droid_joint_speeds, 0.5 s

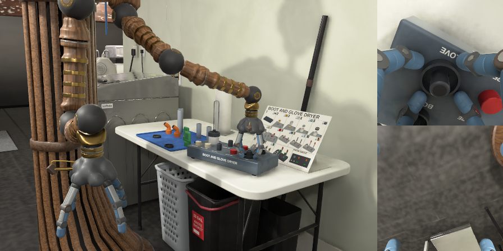R joints 5 -5 50 112 5 -109 -119, 301 -601 91, 0 0 -100, 42 91 0, 195, tips 0 -110 179, 109 0 179, 0 109 179, -109 0 179. L joints -47 63 102 73 -66 -72 8, 729 159 90, 0 0 -100, -75 -66 0, 66, tips 0 43 179, 43 0 179, 0 -43 179, -43 0 178. Torso joints 494. Base. Camera 720 -1440 547, -17 96 -20, 98 18 2

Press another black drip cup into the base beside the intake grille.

[0.00, 0.00, 0.00, 0.00, 0.00, 0.00, 0.00, 0.00, 0.000, 0.000, 0.000, 0.000, 0.000, 0.000, 0.000, 0.000, 0.000, 0.000, 0.000, 0.000, -0.05, 0.05, -0.03, 0.14, -0.01, -0.09, -0.06, 0.65, 0.000, 0.000, 0.000, 0.000, 0.000, 0.000, 0.000, 0.000, 0.000, 0.000, 0.000, 0.000, 0.000, 0.000, 0.000, 0.000]
